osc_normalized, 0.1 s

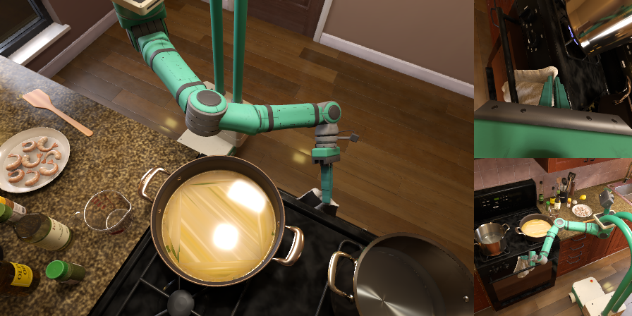R 172 796 1038, 68 50 -53, 71 -28 64, 5. Camera 612 707 1900, -41 -24 -88, -54 84 2

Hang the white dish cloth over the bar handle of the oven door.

[-0.066, -0.005, -0.068, -0.012, -0.010, 0.002, 1.00]
